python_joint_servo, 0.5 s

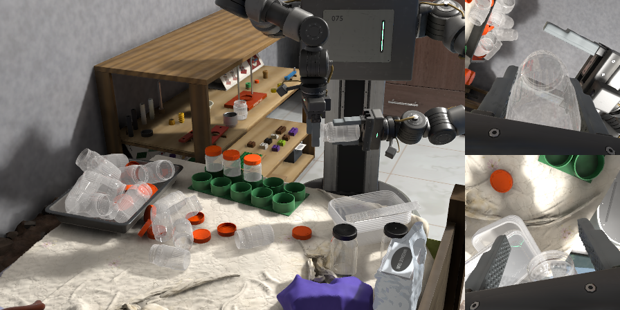R joints 115 13 -116 106 -65 18 77, 496 -107 261, 0 0 -100, -97 -24 0, 76. L joints 65 35 -102 114 17 -1 164, 479 -43 268, 24 -97 0, 22 5 97, 54. Torso joints 497. Base. Camera 1963 1 923, -88 -20 -44, -20 98 -5
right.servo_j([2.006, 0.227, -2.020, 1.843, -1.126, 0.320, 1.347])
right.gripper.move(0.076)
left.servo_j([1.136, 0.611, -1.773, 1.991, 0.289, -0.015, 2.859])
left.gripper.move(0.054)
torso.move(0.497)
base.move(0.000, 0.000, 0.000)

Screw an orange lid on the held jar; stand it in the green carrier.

right.servo_j([1.896, 0.194, -2.160, 1.668, -1.022, 0.269, 0.933])
left.servo_j([1.122, 0.739, -1.770, 2.057, 0.279, 0.052, 2.842])
left.gripper.move(0.044)
torso.move(0.496)
